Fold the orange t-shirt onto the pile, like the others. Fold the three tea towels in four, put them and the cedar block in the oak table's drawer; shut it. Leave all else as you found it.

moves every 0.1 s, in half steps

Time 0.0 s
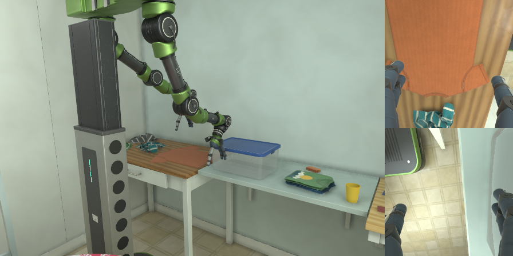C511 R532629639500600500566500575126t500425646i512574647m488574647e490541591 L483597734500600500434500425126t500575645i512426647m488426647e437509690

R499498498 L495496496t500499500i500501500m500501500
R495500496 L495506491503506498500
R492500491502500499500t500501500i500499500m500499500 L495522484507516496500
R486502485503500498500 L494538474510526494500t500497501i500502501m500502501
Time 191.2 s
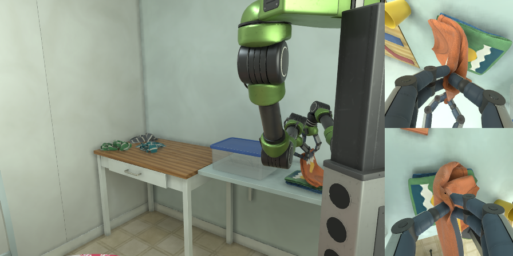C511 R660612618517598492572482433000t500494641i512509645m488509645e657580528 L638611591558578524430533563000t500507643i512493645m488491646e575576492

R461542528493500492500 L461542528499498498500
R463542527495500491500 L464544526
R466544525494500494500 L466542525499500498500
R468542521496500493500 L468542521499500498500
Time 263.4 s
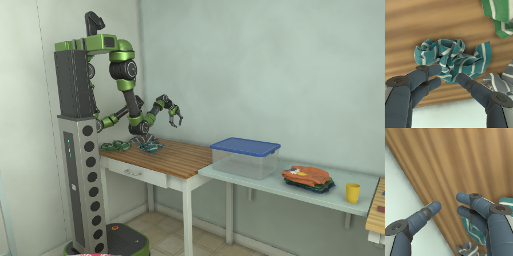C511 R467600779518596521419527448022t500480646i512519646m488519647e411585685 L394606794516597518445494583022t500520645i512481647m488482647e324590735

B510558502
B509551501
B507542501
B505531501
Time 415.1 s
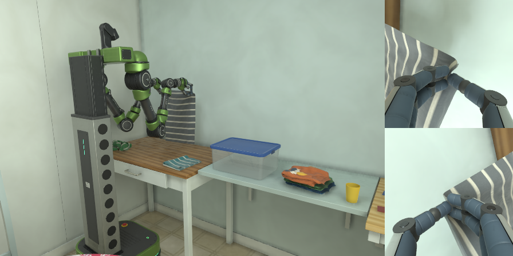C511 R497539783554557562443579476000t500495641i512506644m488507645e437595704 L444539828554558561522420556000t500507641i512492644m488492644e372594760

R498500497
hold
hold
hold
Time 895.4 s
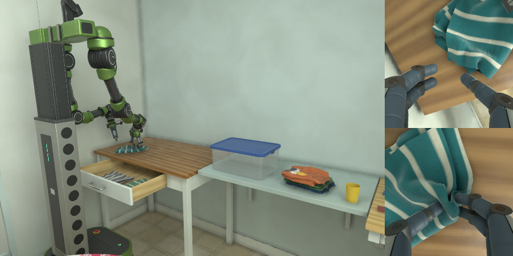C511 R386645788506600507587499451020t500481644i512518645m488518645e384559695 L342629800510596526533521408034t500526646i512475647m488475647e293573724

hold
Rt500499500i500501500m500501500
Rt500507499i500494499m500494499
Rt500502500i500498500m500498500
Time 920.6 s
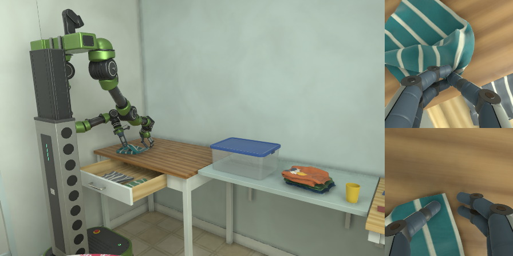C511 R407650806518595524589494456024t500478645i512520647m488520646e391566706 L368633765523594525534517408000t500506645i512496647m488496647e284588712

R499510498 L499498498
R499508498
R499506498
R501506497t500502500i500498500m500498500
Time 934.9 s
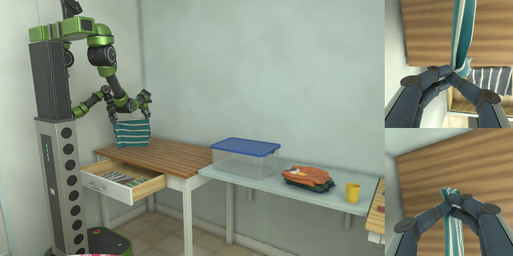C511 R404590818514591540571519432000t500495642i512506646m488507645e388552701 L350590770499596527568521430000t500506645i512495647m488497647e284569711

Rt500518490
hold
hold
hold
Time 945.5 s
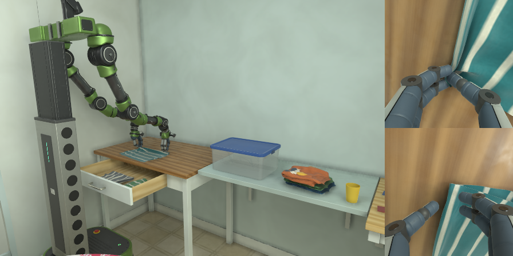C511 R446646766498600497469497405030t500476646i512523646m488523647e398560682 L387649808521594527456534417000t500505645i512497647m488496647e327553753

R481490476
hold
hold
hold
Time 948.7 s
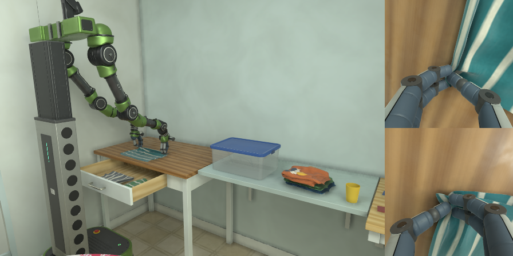C511 R445652763499600497468497405000t500494640i512508643m488510643e397561681 L387649808521594527456534417000t500505645i512497647m488496647e327553753

Rt500503500i500497500m500495499
Rt500498503i500501502m500499501
Rt500496503i500502502m500501502
Rt500504499i500496499m500495499
R498502497t500511494i500491496m500490496
Rt500510496i500492497m500491497
Rt500515492i500488495m500486494
Rt500516492i500487495m500485494
R498500497t500517491i500487494m500484493
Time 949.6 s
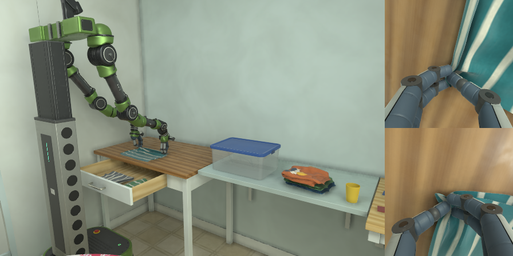C511 R445652763499600497468497405000t500493642i512505643m488509644e397561681 L387649808522594527456534417000t500505645i512497647m488496647e327553753

hold
R498498497
R499498498
hold
R499498498t500517491
R498494497
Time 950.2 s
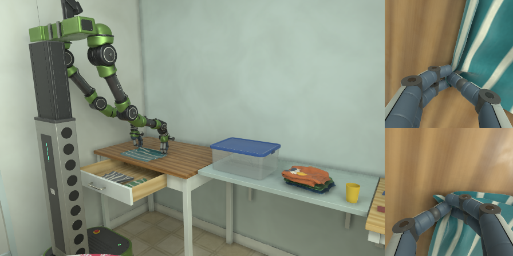C511 R445652763499600497468497405000t500494642i512503643m488509644e396561680 L387649808521594527456534417000t500505645i512497647m488496647e327553753

R498490497
R497482495i500489495m500484493
R495478491
R492470491m500484493
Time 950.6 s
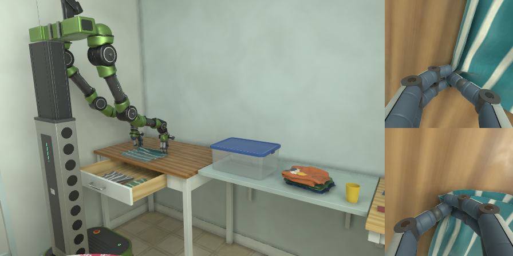C511 R445649762499600497469497405000t500496641i512502642m488508644e395562679 L387649808521594527456534417000t500505645i512497647m488496647e327553753

R491466489
R493468492t500516491i500490495
hold
hold
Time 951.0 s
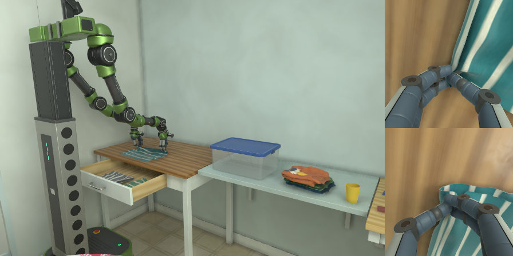C511 R443645761500600497468497405000t500496641i512501642m488508644e393563676 L387649808522594527456534417000t500505645i512497647m488496647e327553753

hold
hold
R504500502
R506502506
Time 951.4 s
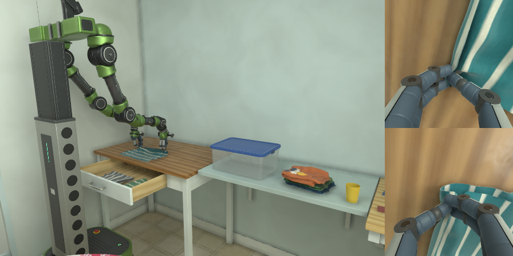C511 R443645761499600497469497405000t500496641i512501642m488508645e393563676 L387649808522594527456534417000t500505645i512497647m488496647e327553753

R509504511 L499498498
R509506511 L500500500
R509506511
R511506510
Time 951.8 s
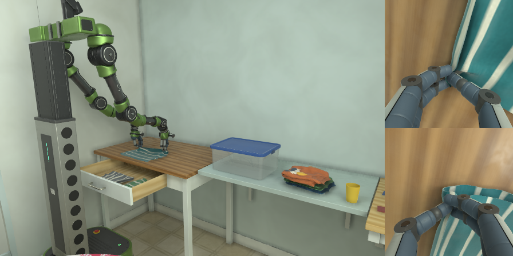C511 R445646764499600497468497405000t500496641i512501642m488508645e395562679 L387650808521594527456534417000t500505645i512497647m488496647e328552753

R508508509 L500498500
R507510508498500501500
R505510509498500504500
R506510510496500505500
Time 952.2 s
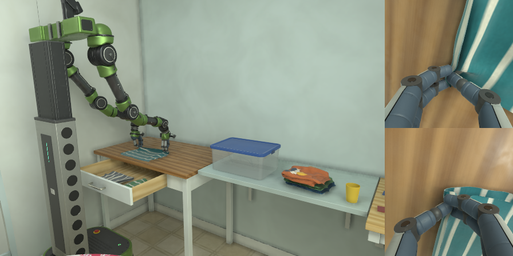C511 R447648765498600496469496405000t500496641i512501642m488508645e398560682 L388650808521594527456534417000t500505645i512497647m488496647e328552754

R505514509496500505500 L500500500
R505514509495500503500
hold
R501504502
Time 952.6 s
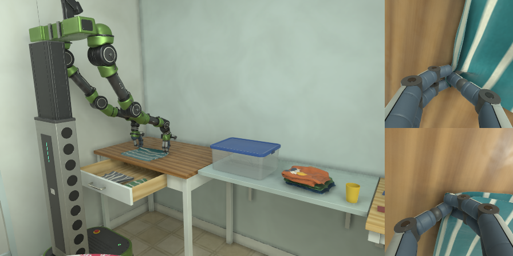C511 R448650766496600494469493405000t500496641i512501642m488508644e401557687 L388650808521594527456534417000t500505645i512497647m488496647e328551754

hold
hold
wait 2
R501498502 L501498502502500499500
R505498504 L503498505505500497500
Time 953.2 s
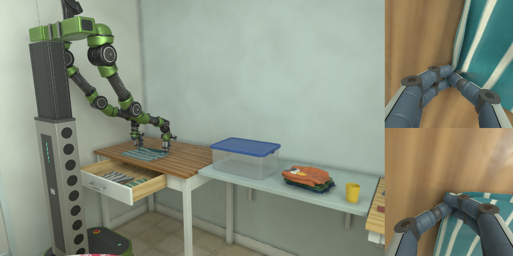C511 R448650767496600494469493405000t500496641i512501642m488508644e401557687 L388650808522594527456534417000t500505645i512497647m488496647e328551754

R505498509t500510495i500495498m500489496 L505496509507500496500t500482490i500513493m500514492
R506498510t500497501i500506502m500499500 L505494509508500493500t500494496i500504497m500505496
R505498513t500487504i500514504m500508502 L505494509506500494500t500511500i500488500m500489499
R505498513t500487504m500507502 L503494510506500494500t500505501i500495500m500496500
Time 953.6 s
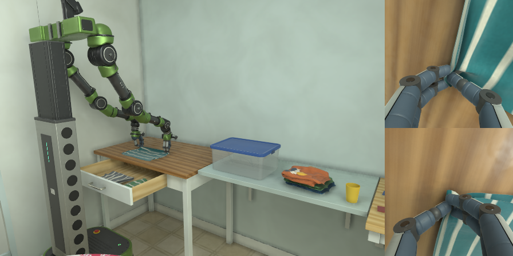C511 R449650769496600493469493405000t500493642i512506644m488509645e403555690 L389650810524592530458538418000t500507644i512494646m488494646e327552753

R505498513t500484504i500515503m500512502 L504492511507500496500t500514501i500487500m500488500
R506498515t500494501i500507501m500505501 L507492512509500495500t500506501i500494501m500494501
R509498515t500493500i500508500m500507500 L508492514509500495500t500511500i500489500m500489500
R509496515 L510492513506500494500
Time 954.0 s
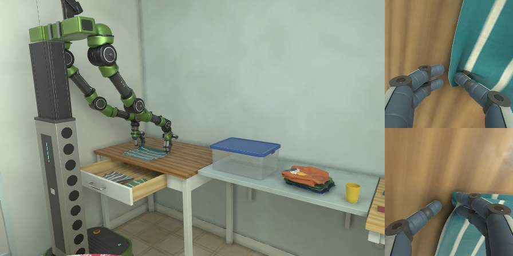C511 R450650771496600493469493405022t500480646i512519647m488519647e405551694 L391649812527590534459543419018t500518646i512484647m488484647e327553753

R507488512t500497500 L507488512504500495500t500505500
R505480509m500502500 L504482507
R498468497505494497500 L499474498500502500500
R491458489510486494500t500499500i500501500m500501500 L493468488498502504500
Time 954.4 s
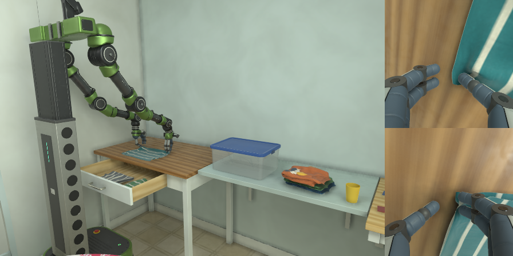C511 R452648773497600494469493405028t500477646i512522646m488522647e406550695 L392646814528589535459545420028t500523646i512478647m488478646e326553753

R484454481515480491500 L489466481494502506500
R484456481515478491500 L486468476493502509500
R486468485513474490500 L487476466493504509500
R490480492508470493500 L489482458493504509500
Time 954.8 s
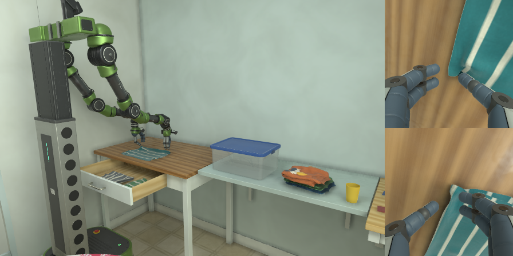C511 R449641771502600502481502402030t500476646i512523646m488523647e399559684 L390641810525591532456540419028t500523646i512478647m488478646e324555750

R492488495505468492500 L492486444491506508500
R493490497503466493500t500499500i500501500m500501500 L496490430491506508500
R491490496503466493500 L500490418492506510500
R489490497503466493500t500499500 L502490410492506510500t500501500i500499500m500499500
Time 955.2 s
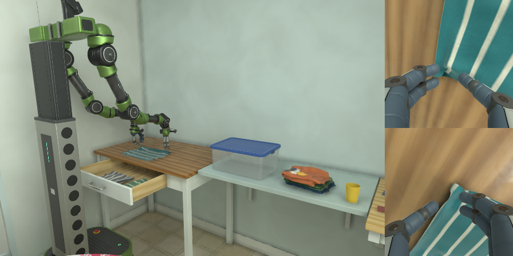C511 R449640771506600505500505400031t500475646i512523646m488523647e398560681 L389640800522594527452534419028t500523646i512478647m488478646e322559744

R489490497503466493500i500501500m500501500 L505490406492506510500
R487492498502466492500t500499500 L505494406492506510500
R488492500502466492500 L505496411491506508500
R488494503502468492500i500501500m500501500 L504498416491506508500
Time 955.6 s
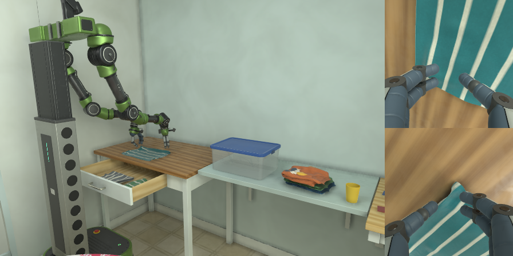C511 R447639770509599508519506402033t500474646i512524647m488524647e398561680 L390639785517596522448528419030t500524646i512477647m488477646e320561738

R488494503503468493500 L501498425491504508500
R488494503503468493500t500499500 L499500428491504508500
R486494504503466493500 L499502433492504507500
R487494505503466493500i500501500m500501500 L499504436492504507500
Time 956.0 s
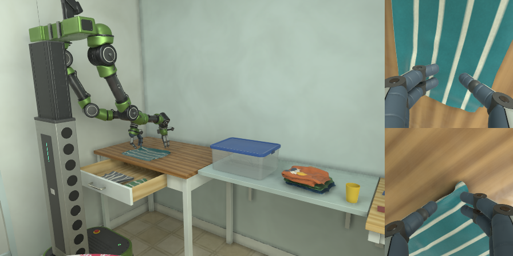C511 R445638771511599511537506407034t500474646i512525647m488525647e398561680 L390639773513598517445522420030t500524646i512477647m488477646e320562734

R485496506503466493500 L500508437492504507500
R486496508501466495500 L498512438491504508500
R486498508500466493500 L499514440491506508500
R486498508500468493500 L498516443492504507500
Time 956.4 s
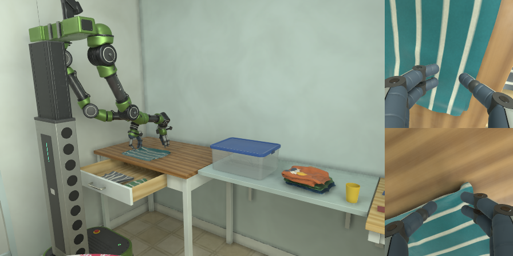C511 R443637773512598514555505416035t500473646i512526647m488526647e398560681 L390641763509599512442515420030t500524646i512477647m488477646e320563732

R489498504501478495500 L499518444492504507500
L498520445492504507500
R497498499502496499500 L497522448490504506500
L497522453491504505500
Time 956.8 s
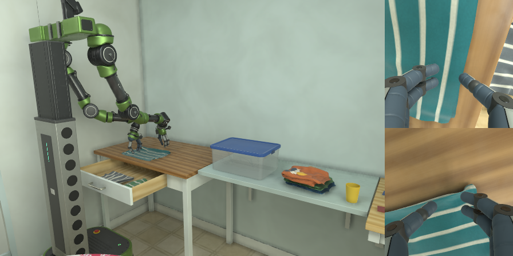C511 R442637774513598516563504422035t500473646i512526647m488526647e399560682 L390644754506600508439510421030t500524646i512477647m488477646e321562730

L498516466493504504500
hold
hold
hold
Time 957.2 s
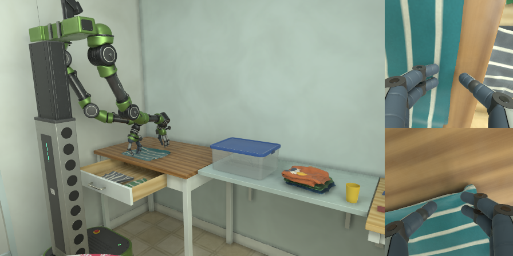C511 R442638773513598516563505422035t500473646i512526647m488526647e399560682 L390646749504600505438506422030t500524646i512477647m488477646e323562729

hold
R497496499 L498506508t500501500
L498514515i500499500m500499500
L497518518
L498518515
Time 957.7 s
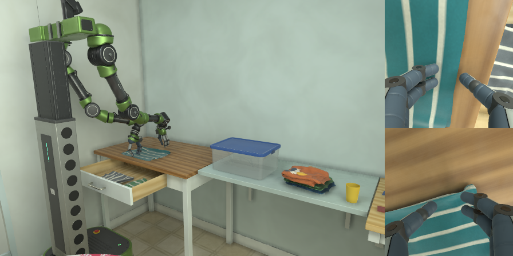C511 R442637773513598517563505422035t500473646i512526647m488526647e399560682 L390649752504600505438506422031t500525646i512476647m488476647e324561731

L498516508
L498514504
L498510501
L497508499
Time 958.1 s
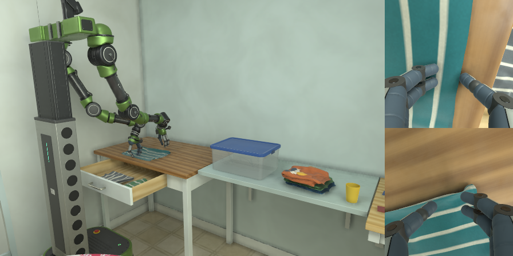C511 R442637774513598517563505422035t500473646i512526647m488526647e399560682 L390651753504600505438506422032t500525646i512476647m488476647e325561732

L499508498
L499508498
hold
hold
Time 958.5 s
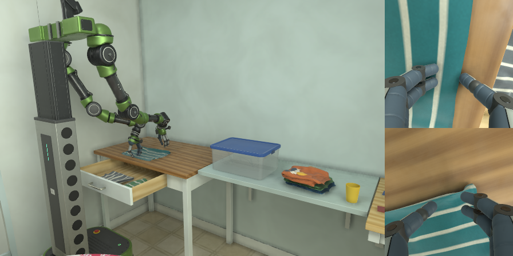C511 R442637773513598517563505422035t500473646i512526647m488526647e399560682 L390651753504600504438506422031t500524645i512476647m488476647e326560732

R500500500 L500508500t500494499i500505499m500505499
L501508502t500487496i500510497m500510497
L502506503503498498500t500480493i500516495m500516495
Lt500477489i500519493m500519493
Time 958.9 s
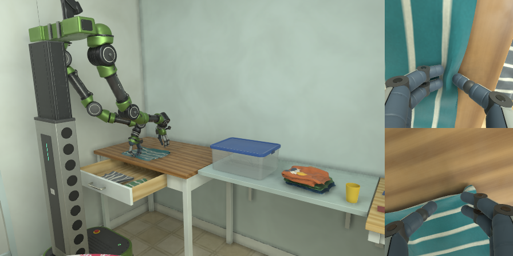C511 R442638774513598516563505422035t500473646i512526647m488526647e399560682 L390652753504600505438506422007t500511641i512487643m488487643e327560732

L499502503503500498500t500482492i500516495m500516495
Lt500488495i500511496m500512496
L501498502502500496500t500491497i500509497
L501498502502500496500t500490497i500510497m500510497
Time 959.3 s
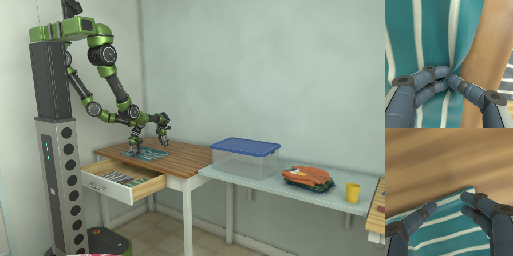C511 R442637773513598517563505422035t500473646i512526647m488526647e399560682 L391652754505600506438508422000t500504639i512492642m488492642e326560732

Lt500489495i500511496m500511496
L499500503503500498500t500489495
L500500504503500498500t500488494i500512495m500512495
L502498503503500498500
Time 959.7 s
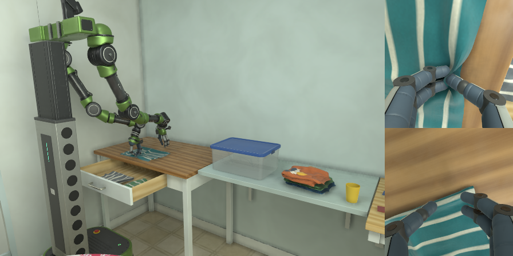C511 R442637773513598516563505422035t500473646i512526647m488526647e399560682 L391652754506599508438510422000t500504640i512493643m488493643e326560732

L502498503i500512495
L502498503t500487494i500513495m500513495
hold
Lt500486493m500513494
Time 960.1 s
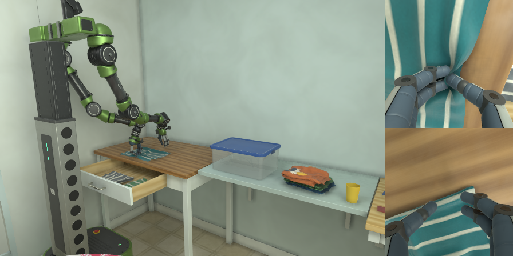C511 R442637773513598517563505422035t500473646i512526647m488526647e399560682 L392652755507599508438511422000t500504640i512493644m488493644e326560732

Li500514494m500514494
L497498499t500485492
L497494499503500498500
L497490499505500497500i500514493m500514493
L497484499508500493500
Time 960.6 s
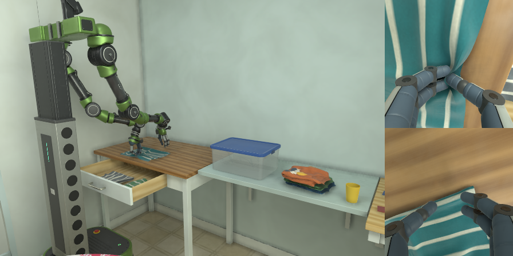C511 R442638774513598516563505422035t500473646i512526647m488526647e399560682 L392651755508599510438513422000t500504641i512494644m488494644e325561731

L500478500509500492500
L500474500513500490500
L500470500514500489500
L497476499511500491500
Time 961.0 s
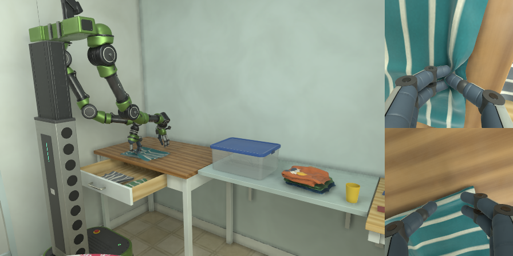C511 R442637773513598516563505422035t500473646i512526647m488526647e399560682 L392647755513598517439521423000t500504641i512494644m488494644e319563728

hold
hold
hold
hold
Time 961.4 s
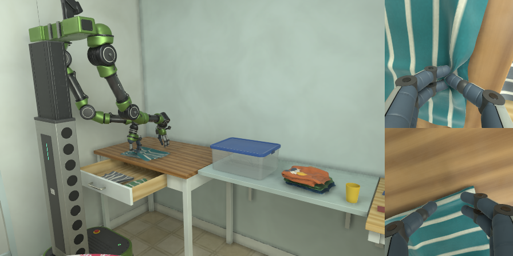C511 R442638774513598516563505422035t500473646i512526647m488526647e399560682 L392646755514597518440523424000t500504641i512494644m488494644e317564727

L506504506493500504500
L510506513487500510500
L515508517482500513500
L512508516481500516500
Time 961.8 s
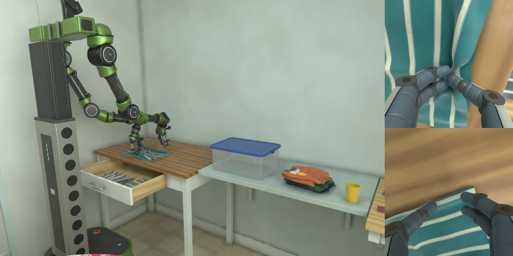C511 R442637773513598516563505422035t500473646i512526647m488526647e399560682 L394647757509599512439515423000t500504641i512494644m488494644e323562730

L506508510484500512500
L503508505487500510500
L498508501491500508500
L498508501492500507500
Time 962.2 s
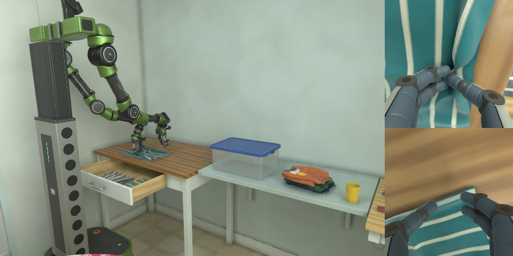C511 R442637774513598517563505422035t500473646i512526647m488526647e399560682 L394649758503600504438506422000t500504641i512494644m488494644e331557735

L497510499492500507500
L500510500491500505500t500485492
L496508498490500506500t500490496i500509496m500509496
L492506495491500508500t500503502i500498500m500498500
